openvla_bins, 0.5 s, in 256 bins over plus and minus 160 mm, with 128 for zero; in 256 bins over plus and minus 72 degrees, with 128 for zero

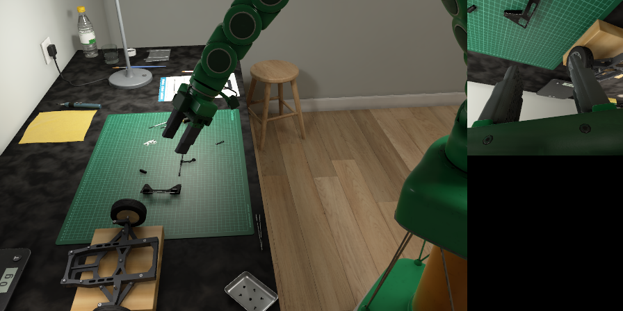R -132 -34 925, -48 81 34, 55 58 -60, 53. Camera 1431, -2 -82 -58

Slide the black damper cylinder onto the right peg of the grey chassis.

93 133 175 166 65 81 119
